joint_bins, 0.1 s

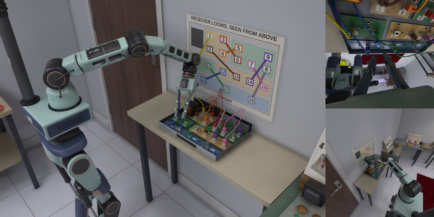R joints 30 72 27 57 134 -90 -22, 499 -258 105, -54 -23 -81, 39 -92 0, 26. Torso joints 444. Base. Camera -383 -1221 991, 52 65 -55, 75 -65 -6

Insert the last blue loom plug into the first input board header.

137 123 132 140 128 141 122 48 128 128 128 128
